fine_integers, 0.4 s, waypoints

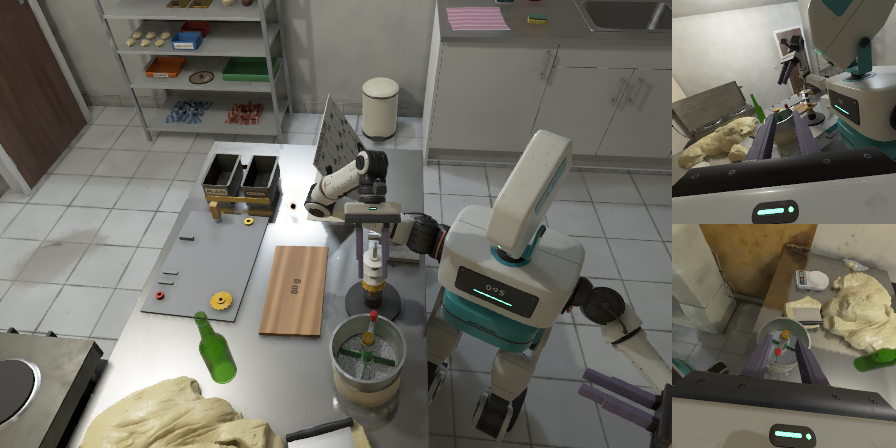R 333 -257 330, 61 36 -70, 51 -86 1, 43. L 361 230 328, -5 -100 -7, -98 6 -18, 32. Base. Camera 948 49 1210, -58 -38 -72, -52 85 -3
33329,-25674,32954,-26340,-7255,-11020,4348,36089,22962,32802,11222,-14157,12639,3172,0,0,0

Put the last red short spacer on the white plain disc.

39709,-39414,29141,-27777,-4075,-12052,4348,36080,22944,32798,11245,-14154,12654,3172,-4,0,-3
